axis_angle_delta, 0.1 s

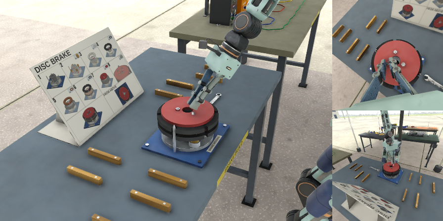R 497 257 160, 41 39 -82, 69 -73 0, 12. Base. Camera 102 1173 758, 40 -74 -53, -89 -46 -3

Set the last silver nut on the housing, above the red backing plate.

position: 0.0 0.0 -0.1; gripper: 0.8
base: 0.0 0.0 0.0
